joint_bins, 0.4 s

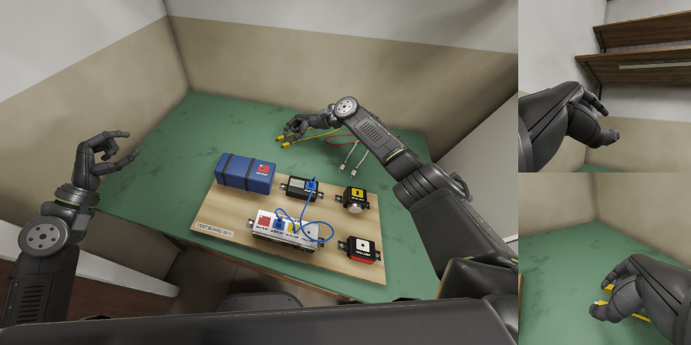R joints 57 32 -52 59 102 -58 -2, 633 -133 60, -28 63 -72, 93 37 -3, 19, tips 12 17 104, 12 61 105, 6 37 62, -8 34 55, -18 33 50. L joints -23 28 23 135 107 -17 -22, 432 255 239, 69 -71 -16, -53 -34 -78, 15, tips 13 -20 105, 13 -59 105, 6 -37 62, -8 -34 55, -18 -33 50. Torso joints 669. Base. Head -3 53. Camera 127 -3 531, 60 -3 -80, -5 -100 0

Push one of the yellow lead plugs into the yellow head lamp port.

125 124 130 119 130 128 118 60 128 128 128 128 128 128 128 128 128 128 128 128 128 128 128 128 128 128 128 128 128 128 46 128 128 128 128 128 128 128 128 128 128 128 128 128 128 128 128 128 128 128 128 128
